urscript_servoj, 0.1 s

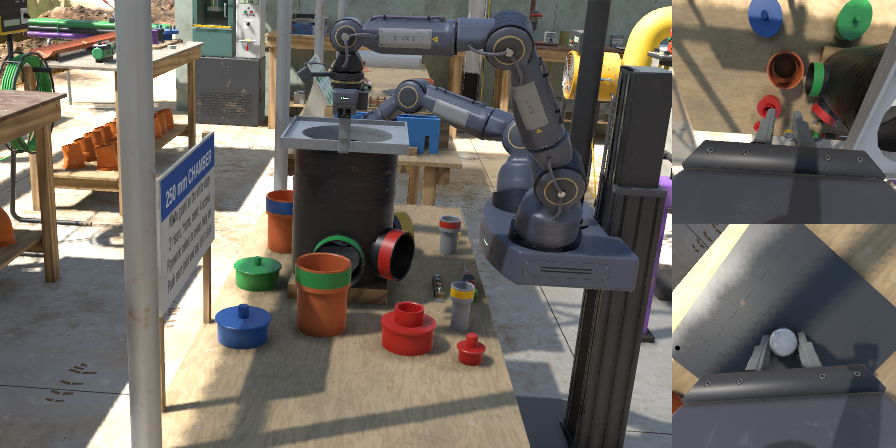R joints 23 68 -16 52 -14 32 23, 630 -510 688, 26 -22 -94, -65 -76 0, 37. L joints -3 27 2 66 -21 89 5, 524 268 1076, -1 0 -100, -1 -100 0, 25. Torso joints 470. Base. Camera 467 1897 1420, 4 -95 -30, -100 -5 4
servoj([0.3942, 1.1931, -0.2770, 0.9123, -0.2384, 0.5503, 0.3935]) # right
rq_move(169) # right
servoj([-0.0495, 0.4636, 0.0313, 1.1601, -0.3578, 1.5508, 0.0803]) # left
rq_move(198) # left
set_torso([0.470])
set_base([0.000, 0.000, 0.0000])

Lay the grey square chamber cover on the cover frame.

servoj([0.3922, 1.1902, -0.2759, 0.9116, -0.2378, 0.5570, 0.3930]) # right
rq_move(197) # right
servoj([-0.0493, 0.4627, 0.0313, 1.1614, -0.3578, 1.5502, 0.0802]) # left
set_base([0.000, 0.000, 0.0004])
